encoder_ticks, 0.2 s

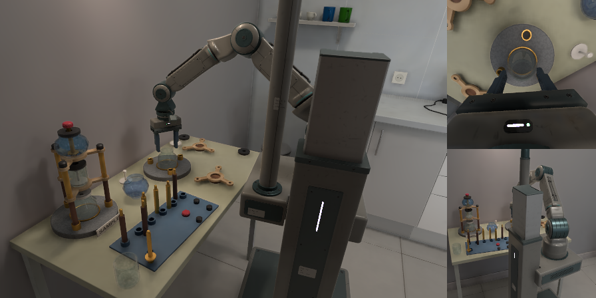R joints -70 48 21 85 -20 51 48, 119 583 103, -1 -1 -100, -76 65 0, 64. Torso joints 396. Base. Camera -848 70 622, 86 25 -44, 30 -95 4
1249,2590,2291,3018,1825,2631,2592,64,396,0,0,2048

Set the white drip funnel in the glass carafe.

1275,2561,2292,3027,1822,2634,2566,77,396,0,0,2048
